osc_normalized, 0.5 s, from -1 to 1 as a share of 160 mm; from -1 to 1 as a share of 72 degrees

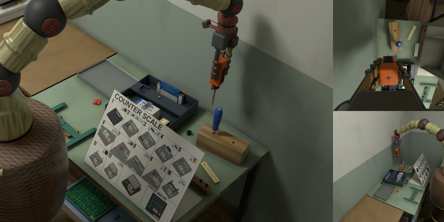R 595 -522 309, 0 0 -100, -96 27 -1, 41. Base. Camera -845 -790 1367, 72 22 -66, 36 -93 8

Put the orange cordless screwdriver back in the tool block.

[-0.403, -0.605, -0.225, -0.003, 0.000, 0.060, 0.55, 0.000, 0.000, 0.000]
